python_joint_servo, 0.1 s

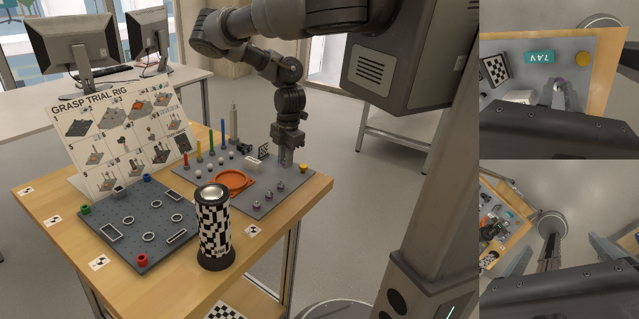R joints 134 35 -90 141 -76 42 -159, 330 -202 489, 0 0 -100, 0 -100 0, 110. L joints 76 22 -123 118 -61 -29 -74, 341 177 55, 0 0 -100, -97 -24 0, 20. Torso joints 944. Base. Camera -428 604 601, 80 -28 -53, -34 -94 -1
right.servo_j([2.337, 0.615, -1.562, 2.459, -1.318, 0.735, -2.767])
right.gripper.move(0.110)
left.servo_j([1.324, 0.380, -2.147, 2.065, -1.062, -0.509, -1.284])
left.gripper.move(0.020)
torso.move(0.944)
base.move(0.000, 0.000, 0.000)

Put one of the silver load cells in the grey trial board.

right.servo_j([2.338, 0.612, -1.561, 2.459, -1.317, 0.736, -2.763])
left.servo_j([1.330, 0.431, -2.152, 2.097, -1.057, -0.520, -1.276])
left.gripper.move(0.000)
